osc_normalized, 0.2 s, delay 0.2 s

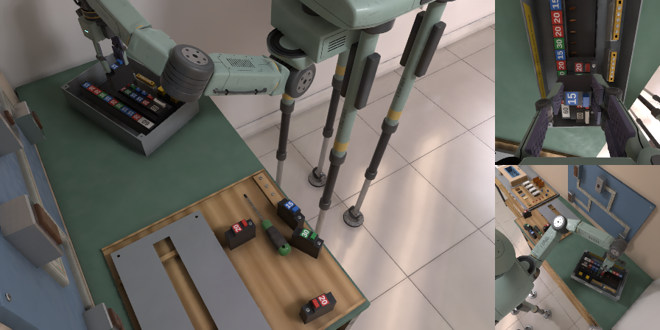R 621 -299 193, 0 1 -100, -95 -30 0, 39. Base. Camera 792 680 923, -32 -51 -80, -84 54 -1

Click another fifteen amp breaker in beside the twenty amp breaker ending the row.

[0.006, -0.049, -0.039, 0.001, -0.002, 0.008, 0.50, 0.000, 0.000, 0.000]
